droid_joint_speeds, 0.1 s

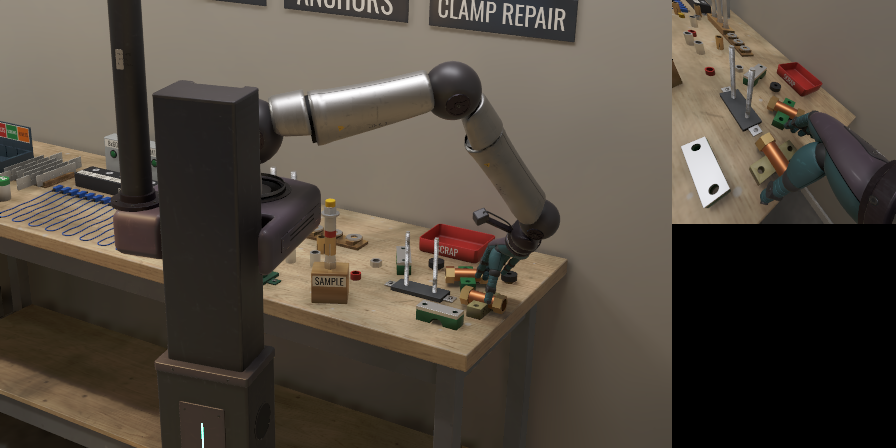R joints 66 79 17 66 31 49 -99, 450 -344 57, -9 29 -95, 94 33 1, 96, tips 15 -12 123, 21 105 125, 4 106 125, -12 107 121, -28 104 102. Torso joints 843. Base. Camera -1503 -717 969, 88 31 -37, 34 -94 0

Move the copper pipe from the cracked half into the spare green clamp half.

[-0.19, 0.03, 0.08, -0.32, -0.65, 0.60, -0.97, 0.00, 0.000, 0.000, 0.000, 0.000, 0.000, 0.000, 0.000, 0.000, 0.000, 0.000, 0.000, 0.000, 0.000, 0.000, 0.000, 0.000, 0.000, 0.000, 0.00]
